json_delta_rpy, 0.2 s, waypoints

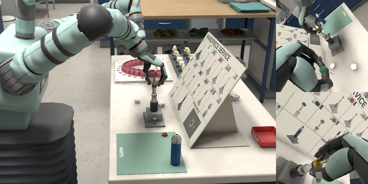R 496 -79 146, 0 -1 -100, 97 -23 0, 22, tips 13 22 105, 20 56 106, 5 56 105. L 455 130 184, 0 0 -100, -34 94 0, 4, tips 15 -27 90, 16 -48 92, 5 -38 54. Base. Camera 367 -1280 642, 6 91 -40, 100 -6 0

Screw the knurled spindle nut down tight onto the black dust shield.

{"right": {"position": {"x": 0.3, "y": -1.2, "z": -0.3}, "rotation": {"roll": 1.0, "pitch": 0.3, "yaw": 27.8}, "thumb": {"thumb_x": 0.0, "thumb_y": 0.1, "thumb_z": 0.0}, "index": {"index_x": -0.8, "index_y": 0.4, "index_z": 0.0}, "middle": {"middle_x": 0.0, "middle_y": 0.1, "middle_z": 0.0}}, "left": {"position": {"x": 0.0, "y": -0.3, "z": 0.1}, "grip": 0.00, "thumb": {"thumb_x": 0.3, "thumb_y": -3.1, "thumb_z": -1.0}, "index": {"index_x": 0.3, "index_y": 4.3, "index_z": -2.3}, "middle": {"middle_x": 0.0, "middle_y": 0.5, "middle_z": 0.4}}}
